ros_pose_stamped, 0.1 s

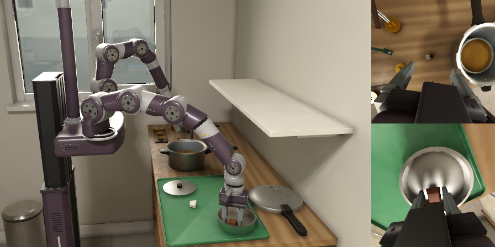R 523 -442 887, 0 0 -100, 90 -44 0, 44. L 447 328 1011, 36 -14 -92, -36 -93 0, 94. Base. Camera 174 -1520 1601, 16 94 -29, 99 -16 0
right_pose: {position: {x: 0.5227, y: -0.4415, z: 0.8869}, orientation: {x: -0.847, y: -0.531, z: 0.002, w: 0.000}}
right_gripper: {position: 0.0444}
left_pose: {position: {x: 0.4471, y: 0.3275, z: 1.0108}, orientation: {x: 0.964, y: -0.179, z: 0.191, w: 0.036}}
left_gripper: {position: 0.0938}
base: {forward: 0.0000, left: 0.0000, turn_left: 0.000}

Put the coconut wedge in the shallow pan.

right_pose: {position: {x: 0.5227, y: -0.4412, z: 0.8977}, orientation: {x: -0.847, y: -0.531, z: 0.003, w: 0.001}}
left_pose: {position: {x: 0.4469, y: 0.3277, z: 1.0109}, orientation: {x: 0.964, y: -0.179, z: 0.191, w: 0.036}}
base: {forward: -0.0001, left: 0.0001, turn_left: 0.000}
